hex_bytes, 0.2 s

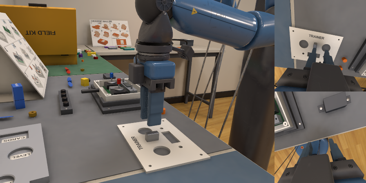R 20 179 885, -23 97 -7, -27 0 96, 54. L 34 187 423, 0 100 1, -36 -1 93, 26. Base. Camera 238, 1 30 95, 100 -3 0

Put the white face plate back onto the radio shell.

8008008008008008006D681774A81E800800800BA6800800800
